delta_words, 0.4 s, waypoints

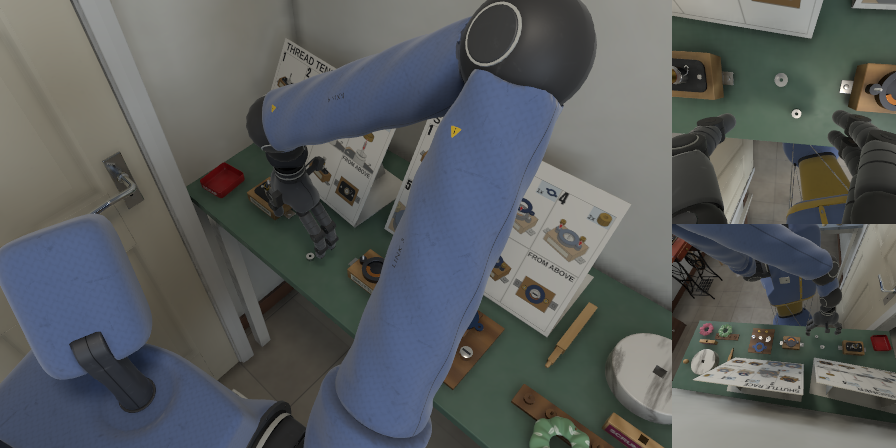R -129 840 716, 0 100 8, 71 6 -70, 127, tips 0 -76 177, 15 74 178, -15 73 178. Base. Camera 930, -5 76 65, 100 6 0

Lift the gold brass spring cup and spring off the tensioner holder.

R left 12 up 11 away 23 tipaway 6 tipleft 1 close 28t500511500i500480500m500482500 B500500500
